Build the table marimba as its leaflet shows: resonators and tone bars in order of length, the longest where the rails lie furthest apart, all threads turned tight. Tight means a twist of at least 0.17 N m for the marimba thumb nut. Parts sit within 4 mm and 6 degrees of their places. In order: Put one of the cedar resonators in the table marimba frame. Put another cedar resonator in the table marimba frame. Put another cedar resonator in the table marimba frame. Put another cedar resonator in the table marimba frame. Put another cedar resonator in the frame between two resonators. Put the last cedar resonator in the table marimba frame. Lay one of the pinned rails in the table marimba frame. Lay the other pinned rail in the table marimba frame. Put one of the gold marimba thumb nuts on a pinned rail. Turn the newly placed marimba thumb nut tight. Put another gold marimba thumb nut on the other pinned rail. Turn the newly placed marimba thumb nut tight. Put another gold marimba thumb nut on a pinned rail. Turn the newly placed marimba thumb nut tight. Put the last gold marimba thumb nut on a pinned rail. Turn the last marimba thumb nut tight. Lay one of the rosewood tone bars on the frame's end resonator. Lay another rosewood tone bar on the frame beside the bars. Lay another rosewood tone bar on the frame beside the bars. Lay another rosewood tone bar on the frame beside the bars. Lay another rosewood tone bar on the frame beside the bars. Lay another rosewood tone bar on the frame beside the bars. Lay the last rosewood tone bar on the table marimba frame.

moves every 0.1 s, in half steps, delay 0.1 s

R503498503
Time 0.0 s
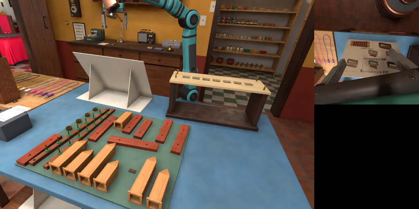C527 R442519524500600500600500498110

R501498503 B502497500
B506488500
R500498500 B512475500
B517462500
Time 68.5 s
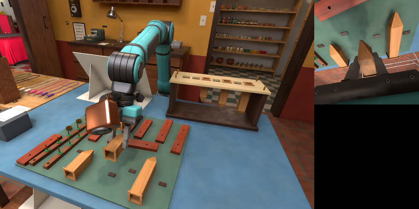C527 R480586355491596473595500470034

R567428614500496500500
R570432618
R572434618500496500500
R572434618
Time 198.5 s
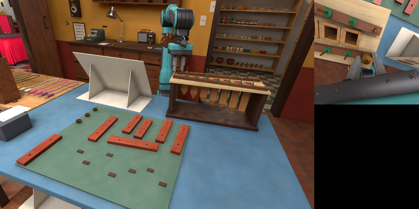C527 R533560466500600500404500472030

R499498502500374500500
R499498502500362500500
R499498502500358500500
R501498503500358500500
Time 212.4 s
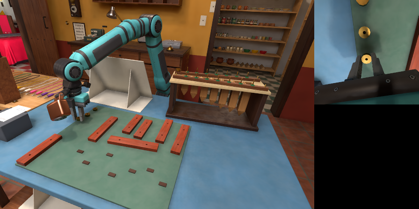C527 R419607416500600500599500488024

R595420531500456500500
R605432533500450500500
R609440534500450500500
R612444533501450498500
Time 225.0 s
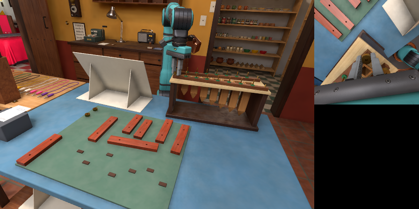C527 R529560450500600500442500581023

R499498502500642500500
R499498502500642500500
R499498502500642500500
R499498502500642500500
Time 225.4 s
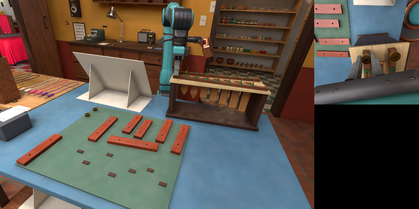C527 R529560450500600500518500598023

R499498502500642500500
R499498502500642500500
R499498502500642500500
R499498502500642500500
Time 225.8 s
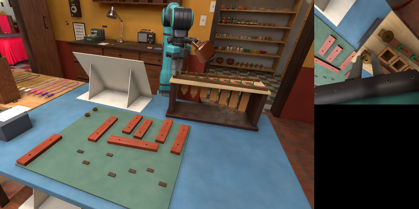C527 R529560450500600500583500555023

R499498502500642500500
R499498502499642502500
R499498502499642502500
R499498502499642502500
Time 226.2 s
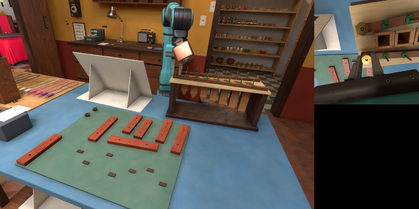C527 R529560450500600500598500479023

R499498502499644502500
R499498502500644500500
R499498502500642500500
R499498502500642500500
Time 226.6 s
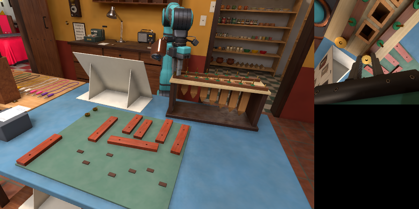C527 R529560450501600500552500414023

R499498502502642501500
R499498502502642501500
R499498502502642501500
R499498502500642500500
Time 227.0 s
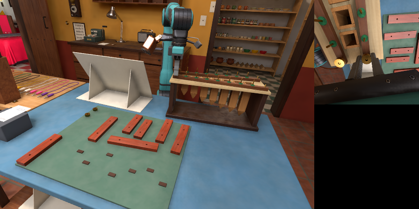C527 R529560450500600500474500403023

R501498503500642500500
R501498503500642500500
R501498503502626501500
R499498502501586498500
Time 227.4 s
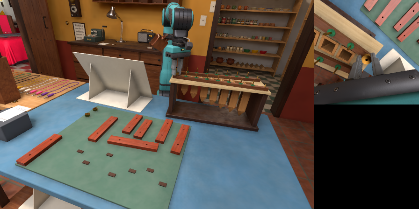C527 R529560450500600499413499451023

hold
hold
hold
R501498503500500500500
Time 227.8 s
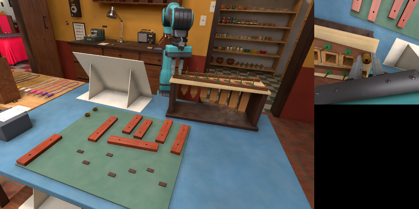C527 R529560450500600500403500477023

hold
hold
R501498503500500500510
R499498502500500500507
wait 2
R499498502500496500500
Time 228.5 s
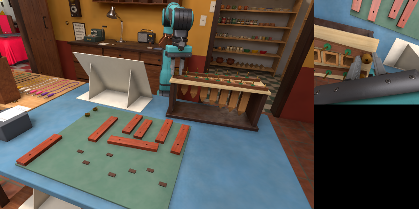C527 R529560450500600500403500477030

R501498503500464500500
R501496503500420500500
R501496503500382500500
R499496502500364500500
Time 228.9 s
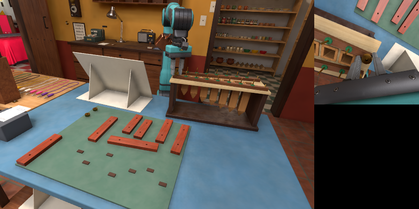C527 R529560450500600500411500454030

R499498502500360500500
R499498502500358500500
R499498502500358500500
R499498502498358499500
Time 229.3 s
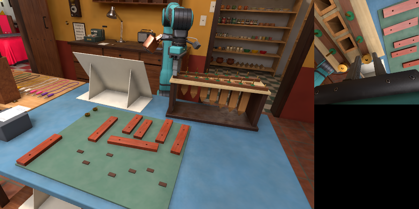C527 R529560450500600500470501404030

R499498502498358499500
R501498503498358499500
R501498503497358501500
R501498503498358499500
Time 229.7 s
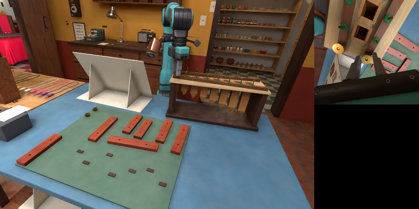C527 R529560450500600501548500412030

R499498502498358499500
R499498502500358500500
R499498502500358500500
R499498502500358500500
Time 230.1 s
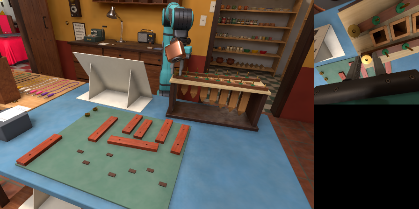C527 R529560450500600500597500474030

R499498502500358500500
R499498502499358497500
R499498502501358498500
R499498502501358498500
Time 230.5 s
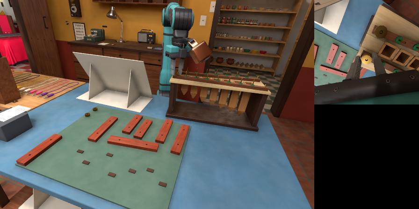C527 R529560450500600500586500552030

R499498502500358500500
R499498502500358500500
R501496503500358500500
R501498503500358500500
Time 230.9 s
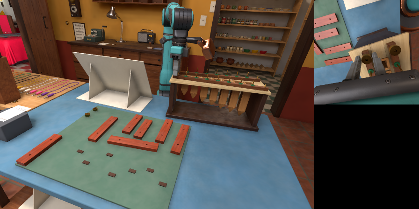C527 R529560450500600500522500598030

R499498502500358500500
R499498502502358501500
R499498502502358501500
R500498500502382501500
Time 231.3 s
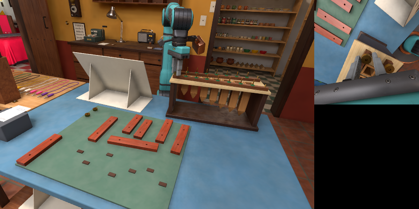C527 R529560450500600499445501584030

R500498500500424500500
hold
hold
hold
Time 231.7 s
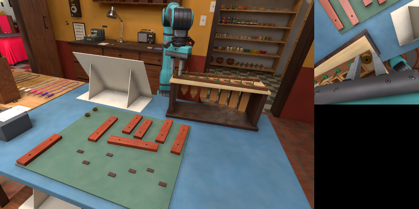C527 R529560449500600500415500553030

hold
R501498503500500500494
hold
R501498503500500500494
R499498502500500500494
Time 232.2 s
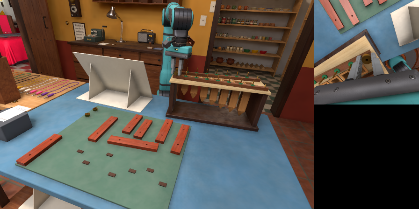C527 R529560450500600500415500552024

hold
R499498502500500500494
R499498502500508500500
R501498503500544500500
R501498503500588500500
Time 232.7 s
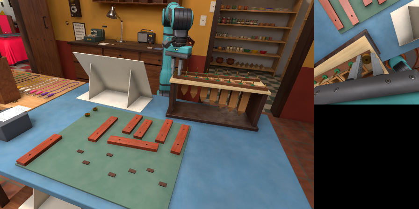C527 R529560450500600500416500554023

R501498503500622500500
R499498502500638500500
R499498502500642500500
R499498502500642500500
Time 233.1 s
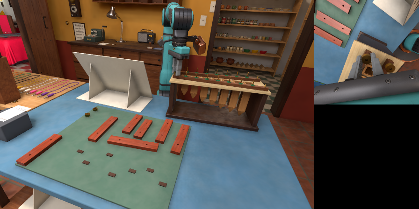C527 R529560450500600500467500594023

R501498503500642500500
R501498503500642500500
R501498503500642500500
R501498503498642499500
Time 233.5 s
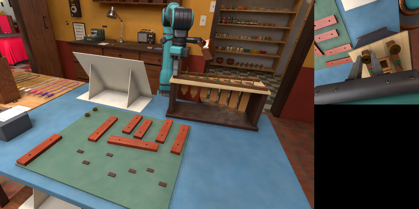C527 R529560450500600500545500589023

R501498503498642499500
R499498502498642499500
R499498502500642500500
R499498502500642500500
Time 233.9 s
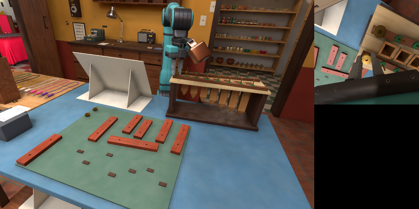C527 R529560450500600500595500530023

R499498502500642500500
R499498502499642502500
R499498502499642502500
R499498502499642502500
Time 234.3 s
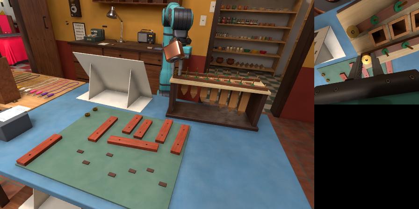C527 R529560450501600500588500452023

R499498502499642502500
R499498502500642500500
R499498502500642500500
R499498502502644501500
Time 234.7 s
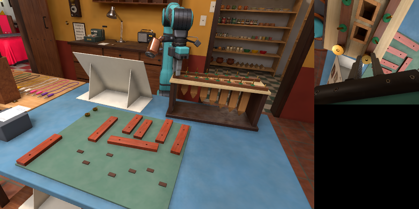C527 R529560450500600500526500404023

R499498502502644501500
R499498502502642501500
R499498502502642501500
R499498502500642500500
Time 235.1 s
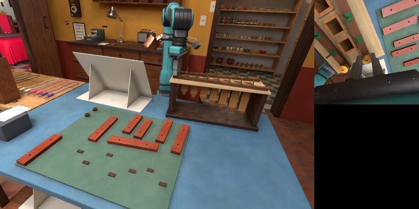C527 R529560450500600500448500414023

R499498502500642500500
R499498502500610500500
R499498502500566500500
hold
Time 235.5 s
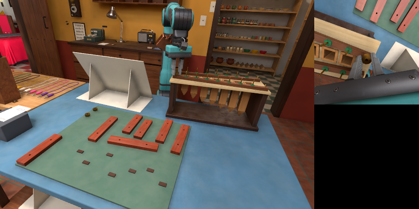C527 R529560450500600500404500471023

hold
hold
hold
R499498502500500500510
R499498502500500500507
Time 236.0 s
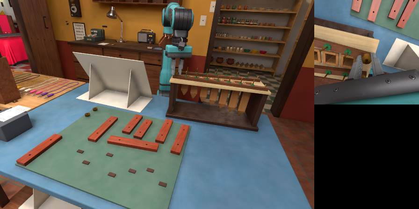C527 R529560450500600500403500477023

hold
hold
R501498503500488500500
R501498503500448500500
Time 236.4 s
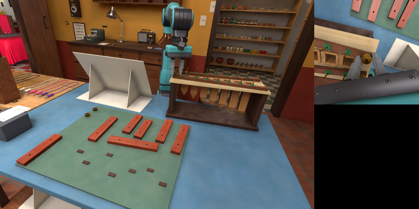C527 R529560450500600500403500477030

R501498503500404500500
R499498502500374500500
R499498502500362500500
R499498502500358500500
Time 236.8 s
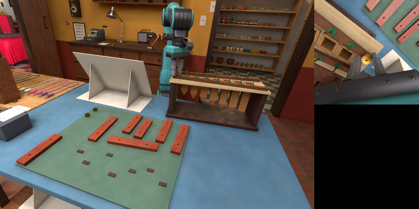C527 R529560450500600500426500432030

R501498503500356500500
R501498503500356500500
R501498503500358500500
R499496502498358499500
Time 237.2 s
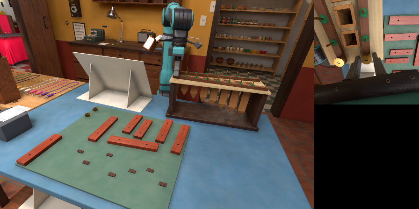C527 R529560450500600501498501400030

R499496502498358499500
R499496504498358499500
R499498504498358499500
R499498502498358499500
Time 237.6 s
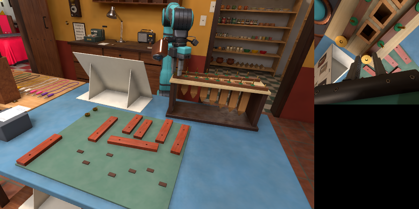C527 R529560450500600501571500429030

R499498502498358499500
R499498502500358500500
R499498502500358500500
R501498503500358500500
